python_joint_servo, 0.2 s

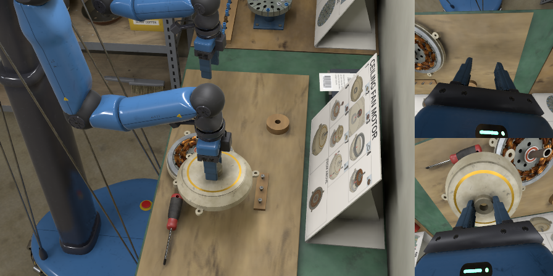R joints 7 0 113 0 -112 -4, 425 -257 174, 1 0 -100, 4 100 0, 41. L joints -19 -8 118 0 -110 8, 361 119 159, 0 -1 -100, 19 98 -1, 51. Torso joints 828. Base. Camera 640 -1313 1436, -14 67 -73, 99 15 -6
right.servo_j([0.117, 0.002, 1.966, -0.005, -1.959, -0.074])
right.gripper.move(0.041)
left.servo_j([-0.327, -0.142, 2.064, 0.007, -1.922, 0.135])
left.gripper.move(0.051)
torso.move(0.828)
base.move(0.000, 0.000, 0.000)

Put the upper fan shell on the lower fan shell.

right.servo_j([0.006, -0.042, 2.058, -0.002, -2.001, 0.117])
right.gripper.move(0.001)
left.servo_j([-0.327, -0.143, 2.064, 0.007, -1.921, 0.135])
